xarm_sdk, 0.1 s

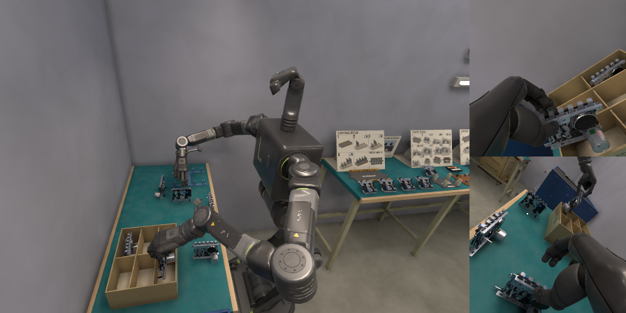R 395 -266 908, 1 26 -97, 4 97 26, 42, tips 15 18 125, 23 75 125, 6 76 125, -10 40 66, -22 39 59. L 484 235 990, 25 -6 -97, -97 -1 -25, 10, tips 16 -34 124, 24 -57 125, 6 -60 126, -10 -43 55, -22 -42 51. Base. Camera 402 788 1686, -22 -84 -50, -98 21 8
right.set_servo_cartesian([394.8, -266.1, 907.6, 165.1, 0.2, 177.7])
right.set_gripper_position(372)
right.move_thumb(14.5, 18.2, 124.7)
right.move_index(23.4, 74.9, 125.5)
right.move_middle(6.2, 75.5, 125.3)
right.move_ring(-9.8, 40.0, 66.0)
right.move_little(-21.5, 39.4, 59.4)
left.set_servo_cartesian([484.1, 234.8, 990.2, -165.3, -3.5, -90.4])
left.set_gripper_position(92)
left.move_thumb(16.4, -33.5, 124.3)
left.move_index(23.6, -57.4, 125.3)
left.move_middle(5.7, -60.4, 125.8)
left.move_ring(-9.7, -43.1, 55.5)
left.move_little(-22.0, -41.7, 50.5)
base.move(0.0, 0.0, 0.0)

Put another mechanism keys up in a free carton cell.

right.set_servo_cartesian([394.8, -266.0, 907.7, 165.1, 0.2, 177.7])
right.set_gripper_position(375)
right.move_thumb(14.6, 18.0, 124.7)
right.move_index(23.4, 75.0, 125.4)
right.move_middle(6.1, 75.9, 125.9)
right.move_ring(-9.9, 40.0, 66.0)
right.move_little(-20.9, 39.4, 58.8)
left.set_servo_cartesian([483.9, 234.7, 990.7, -165.3, -3.6, -90.4])
left.set_gripper_position(0)
left.move_thumb(17.5, -56.5, 116.3)
left.move_index(21.7, -47.2, 121.1)
left.move_middle(5.2, -44.7, 117.8)
left.move_ring(-9.9, -42.5, 55.6)
left.move_little(-21.5, -41.3, 51.4)
base.move(-0.2, 0.1, 0.0)
